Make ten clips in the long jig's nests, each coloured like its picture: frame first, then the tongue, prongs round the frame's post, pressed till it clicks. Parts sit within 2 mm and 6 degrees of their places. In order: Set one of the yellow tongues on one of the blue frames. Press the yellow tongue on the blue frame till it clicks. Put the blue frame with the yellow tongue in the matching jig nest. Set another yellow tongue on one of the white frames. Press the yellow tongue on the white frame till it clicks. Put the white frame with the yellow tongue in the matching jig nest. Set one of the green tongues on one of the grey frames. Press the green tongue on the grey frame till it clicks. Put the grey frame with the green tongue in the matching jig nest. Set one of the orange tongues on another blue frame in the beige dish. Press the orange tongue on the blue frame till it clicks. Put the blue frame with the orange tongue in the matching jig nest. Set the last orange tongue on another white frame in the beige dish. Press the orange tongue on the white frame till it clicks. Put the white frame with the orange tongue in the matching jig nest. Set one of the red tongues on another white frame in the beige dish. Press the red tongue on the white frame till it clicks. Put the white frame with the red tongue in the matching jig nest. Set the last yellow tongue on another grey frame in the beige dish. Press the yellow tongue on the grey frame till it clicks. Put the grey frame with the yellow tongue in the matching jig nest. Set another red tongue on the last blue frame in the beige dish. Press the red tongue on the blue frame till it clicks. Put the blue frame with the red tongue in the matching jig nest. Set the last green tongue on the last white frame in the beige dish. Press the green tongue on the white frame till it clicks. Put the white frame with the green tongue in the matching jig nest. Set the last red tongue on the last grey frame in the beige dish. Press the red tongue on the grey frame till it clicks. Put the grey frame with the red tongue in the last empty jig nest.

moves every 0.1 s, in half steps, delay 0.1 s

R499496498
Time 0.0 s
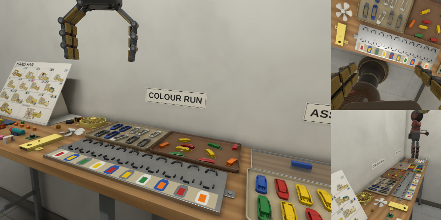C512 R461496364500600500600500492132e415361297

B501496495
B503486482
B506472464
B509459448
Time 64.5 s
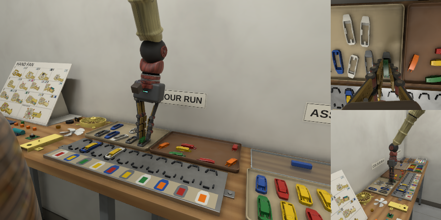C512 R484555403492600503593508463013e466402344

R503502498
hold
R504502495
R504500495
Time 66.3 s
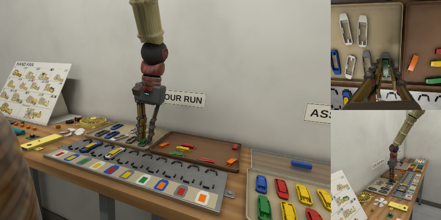C512 R485556402492600503593508463019e467402343

R499488498499500498500
R498492497
R496494498500500497500
hold
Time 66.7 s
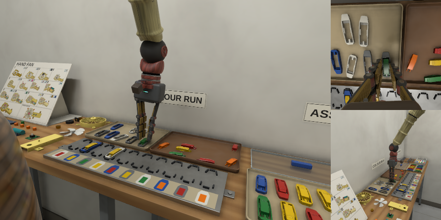C512 R485555402493600502593507463019e466401343

hold
R503498498500500500488
hold
hold
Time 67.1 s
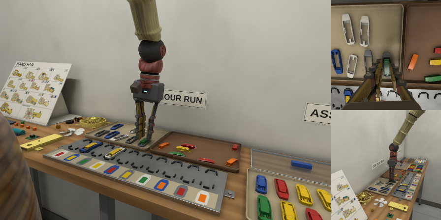C512 R485555402494600503593507463019e466401343

hold
hold
hold
hold
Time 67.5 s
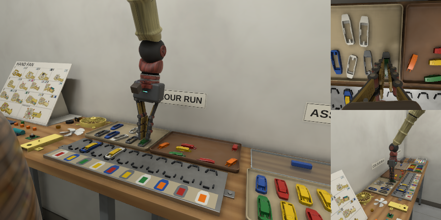C512 R485555402494600503593507463003e466401343

R500502497
R499506496
R498510494
R495514494
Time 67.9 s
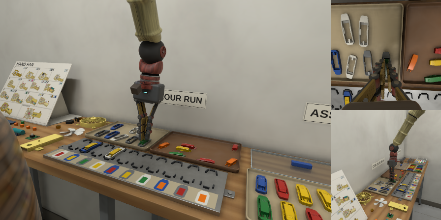C512 R485555402494600503593507463003e466401343

R496520491
R494526489498500501500
R493532488
R494536485
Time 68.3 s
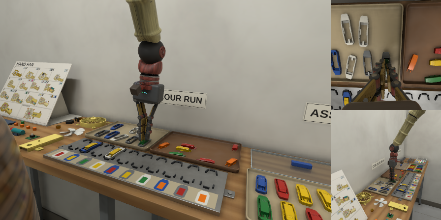C512 R485556402495600504593506463001e466402344

R494540485
R494540482
R494538479
R494540479
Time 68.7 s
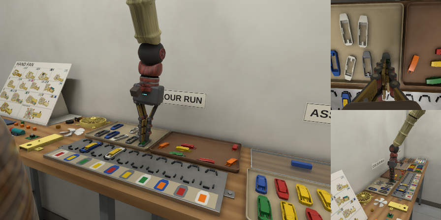C512 R485557402495600504593506463000e466403344

hold
hold
hold
hold
hold
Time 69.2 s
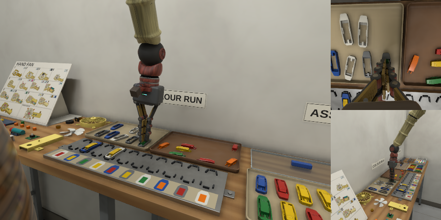C512 R485557402495600504593507463000e466403344

R496530481
R496520485
R498512487
R498502491497500500528
R498496491495500494500
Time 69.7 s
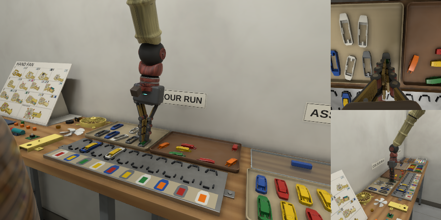C512 R485557402494600503593507463000e466402344

R500488493494502489500
R501488494496502491500
R500492497
R500502497
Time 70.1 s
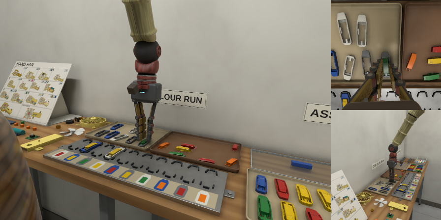C512 R485555402500600500593500462024e463401344

R500506497
R502508499
R502506499
R500504497
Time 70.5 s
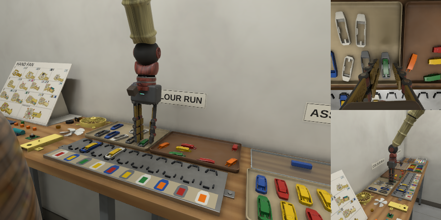C512 R485557402500600500593500462034e463402345

hold
hold
R500496497500500500483
hold
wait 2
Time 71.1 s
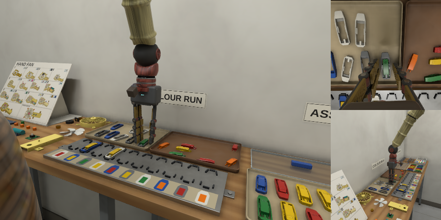C512 R485558402500600500593500462034e463403345

hold
hold
hold
hold
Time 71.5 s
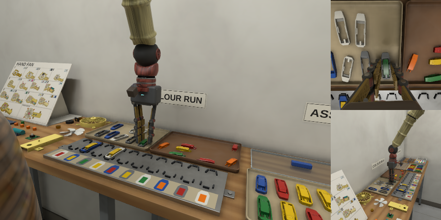C512 R485558402500600500593500462023e463403345

hold
hold
R500498497500500500490
hold
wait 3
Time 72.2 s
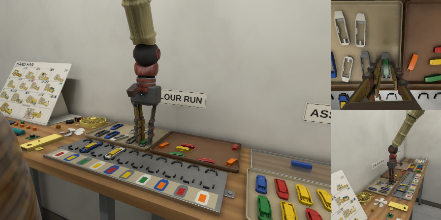C512 R485558402500600500593500462023e463403345

hold
hold
hold
R500478497
R498460497
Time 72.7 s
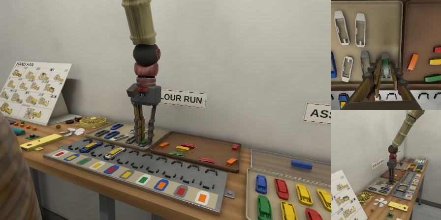C512 R485557402500600499593500462022e463402345

R483454488500500500500
R462466469497500502500
R432476449494502502500
R410482437492504503500
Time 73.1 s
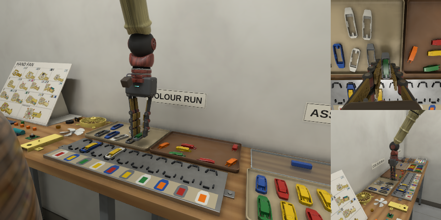C512 R479550398499600499593500462022e460396342

R400494430492504503500
R406506431491504504500
R426516445
R452518463495502504500
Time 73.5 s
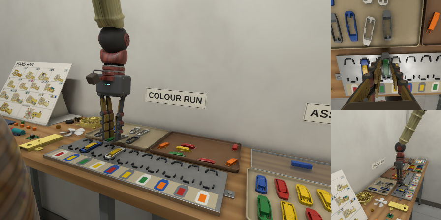C512 R458550384498600493591499460022e449391338

R478512481
R494502492
hold
hold
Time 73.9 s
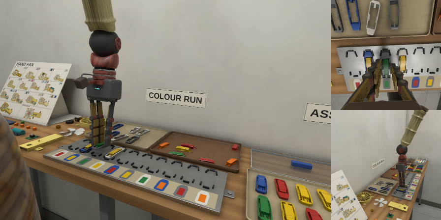C512 R455552382497600492591500459022e447391338

hold
R500504497
R500510497
R500510497
R502506499
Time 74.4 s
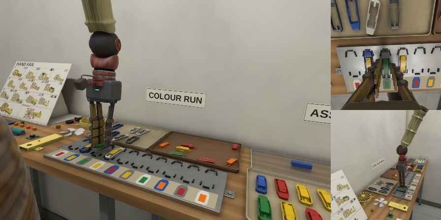C512 R455554381497600492591500459022e448393340

R502502499
R503500500
R501498502504502499500
R501498502
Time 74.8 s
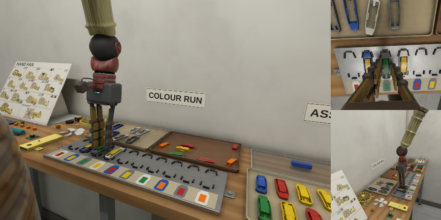C512 R455555382497600492591500459022e448393340

R500498500506502498500
R502498499508500497500
R500498497
R500498497503498498500
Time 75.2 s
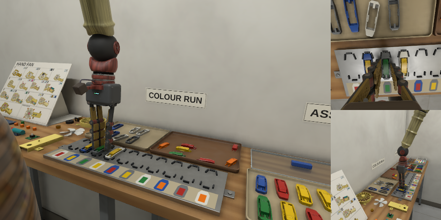C512 R455556382499600497591500458022e447393339

R502500496502496499500
hold
R502498496503498500500
R500500497
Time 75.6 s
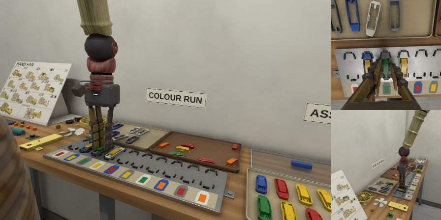C512 R455556382499600498592500460022e447392338

R499500496503500498500
R499500496502502499500
hold
hold
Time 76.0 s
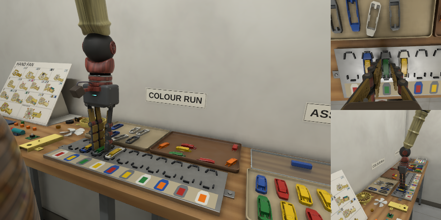C512 R455556382500600500591500460022e447392338

R500496497
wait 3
R502498499500500500510
R502498499500500500509
hold
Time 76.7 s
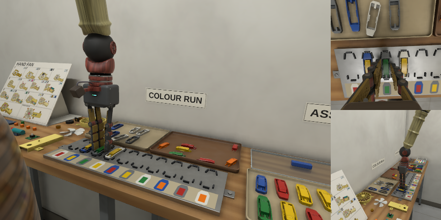C512 R455556382500600500591500459022e447392338

hold
R500496497
hold
hold
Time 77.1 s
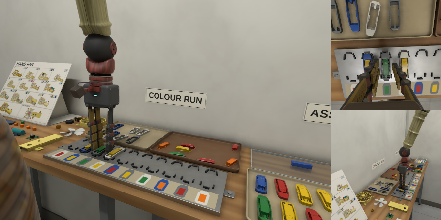C512 R455556382500600499591500459031e447392338

R500482497
R500466497500500500487
R507462500500488500500
R516476501500474500500
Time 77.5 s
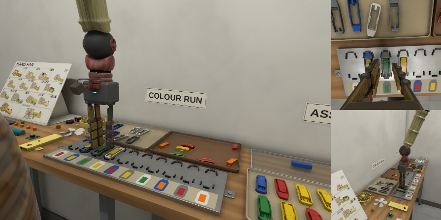C512 R455553382500600500591500459028e446390336

R529484508500454500500
R541488514500434500500
R549488516500418500500
R552488516501410502500
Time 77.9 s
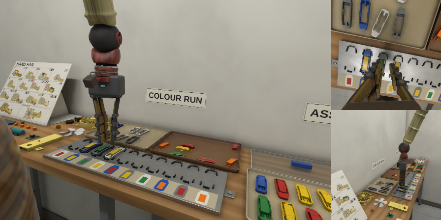C512 R461549384500600500600500497018e450389335

R555490516500406500500
R555494516500404500500
R554494519500402500500
R554494519502402499500
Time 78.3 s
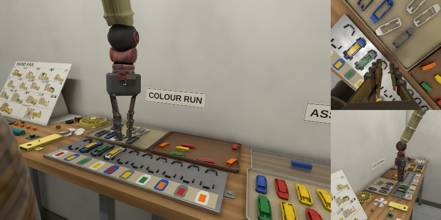C512 R472548388500600499580501560018e457390336

R555498516502404499500
R554500515500404500500
R556500518500404500500
R556502518502404499500
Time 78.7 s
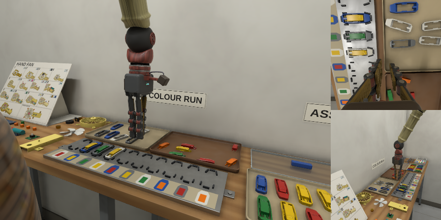C512 R484548392500600499523501597018e463393337

R555504516503404500500
R553506518500404500500
R550508517500410500500
R544510515502420499500
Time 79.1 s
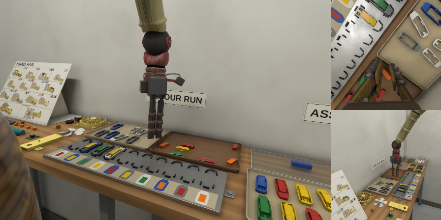C512 R495550396500600499456500590018e469398339

R534508509502438499500
R524506505502456499500
R513504500500476500500
R504500499
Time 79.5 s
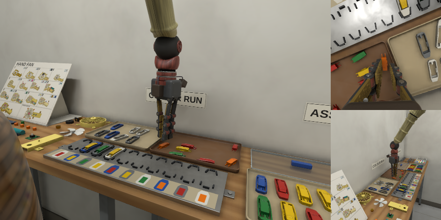C512 R501552398500600500426500567018e472400340

hold
hold
R500498497500500500503
R502500499
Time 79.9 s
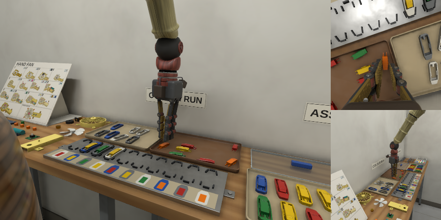C512 R502552398500600500423500564018e472401341

R503504498502502499500
R504506499
R503508498
R504508499
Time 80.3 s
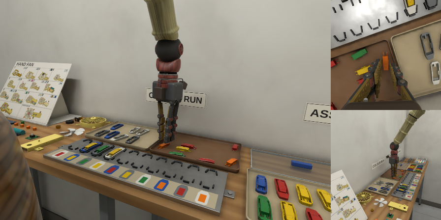C512 R503554399501600500424500565021e473402341

R503510498
R502508496
R500508497
R500506497
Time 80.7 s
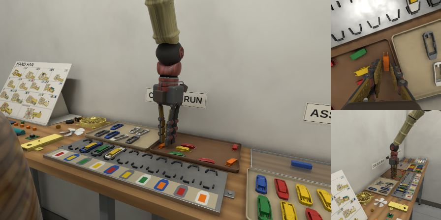C512 R503557399500600500424500565021e473404342

R499506498
hold
hold
hold
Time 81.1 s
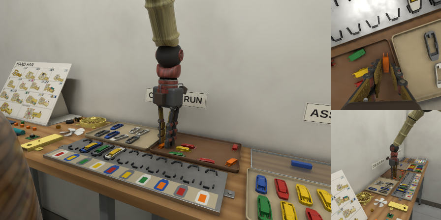C512 R503558399501600500424500565021e474405343

R500496497501500502487
R500498497
hold
hold
hold
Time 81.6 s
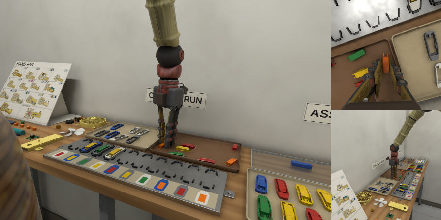C512 R503558399500600501424499565015e474405343

hold
hold
hold
hold
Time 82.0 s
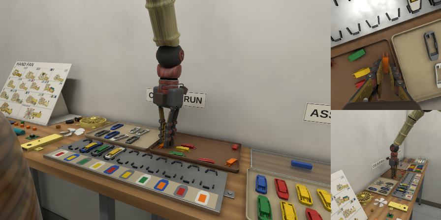C512 R503558399500600501424500565013e474405342

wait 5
R500476497
R499460498500504500500
R492460506500514500500
R480478513498528501500
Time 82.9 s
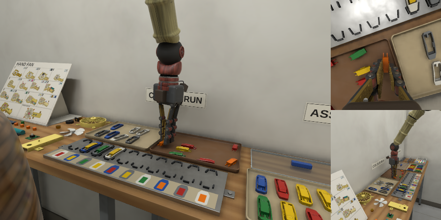C512 R503553399500600501425499566013e472401341

R466486525498550501500
R454488535500568503500
R446488541501582502500
R440488543500590503500
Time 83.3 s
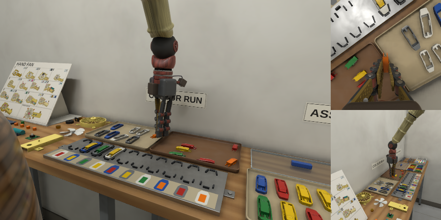C512 R497551404499600500450500586013e469401343

R439488546500592503500
R438490547501594504500
R439494546501594504500
R439496546498594504500
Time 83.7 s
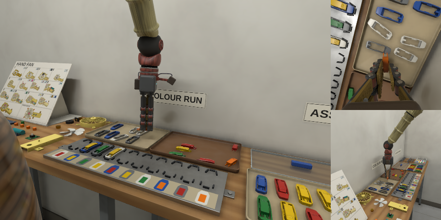C512 R482549415497600501521499598013e460403348

R439496546498594504500
R438498547498594504500
R438500544498594507500
R439502546498594507500
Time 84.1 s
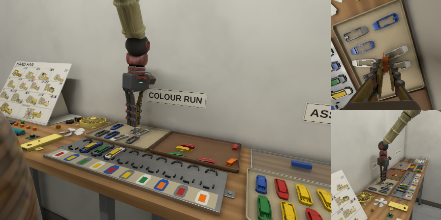C512 R471549424496600501572502570013e455405352

R441502544496594505500
R440506543495592504500
R446506541496586505500
R451508534496576505500
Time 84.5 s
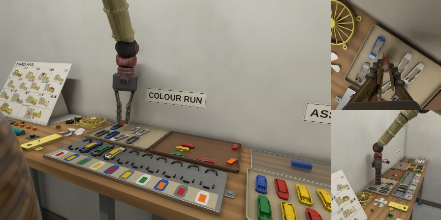C512 R456551435494600502600506502013e447412358

R465508524498556504500
R476506515500538503500
R490500507501520502500
hold
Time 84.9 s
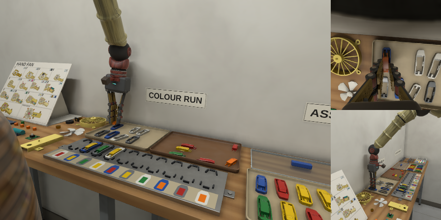C512 R450553440492600502594508468013e445414360

R500496497
hold
hold
hold
R506504501
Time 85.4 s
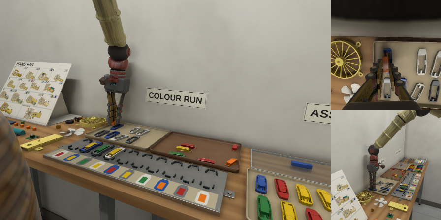C512 R449554441492600503593509465013e445415360

R507510502
R506512501500502500500
R503508500
R502504496
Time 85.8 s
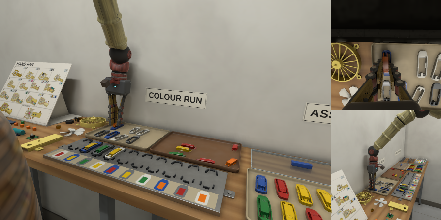C512 R450556442492600503593509464013e445417361

hold
R504502495
R505502494
hold
